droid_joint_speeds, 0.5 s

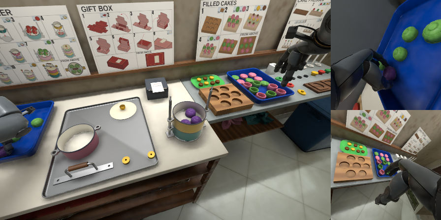R joints 77 114 -66 98 -92 70 -142, 521 -471 261, 0 0 -100, 86 -51 0, 80, tips 17 -1 124, 28 95 125, 6 95 125, -13 40 67. L joints 47 91 -69 101 54 -88 99, 493 579 29, -27 13 -95, -26 -96 -6, 25, tips 17 -17 123, 26 -74 125, 6 -44 72, -13 -40 65. Torso joints 572. Base. Head -7 43. Camera 133 -10 511, 72 -9 -69, -12 -99 0

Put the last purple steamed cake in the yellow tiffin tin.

[0.00, 0.00, 0.00, 0.00, 0.00, 0.00, 0.00, 0.17, 0.000, 0.000, 0.000, 0.000, 0.000, 0.000, 0.000, 0.000, 0.000, 0.000, 0.000, 0.000, 0.25, 0.09, 0.08, 0.44, 0.04, -0.22, -0.14, 0.90, 0.002, -0.002, 0.001, 0.000, 0.000, 0.000, 0.000, 0.000, -0.005, 0.000, -0.002, -0.005, 0.001, 0.000, 0.000, 0.000, 0.00, 0.00]
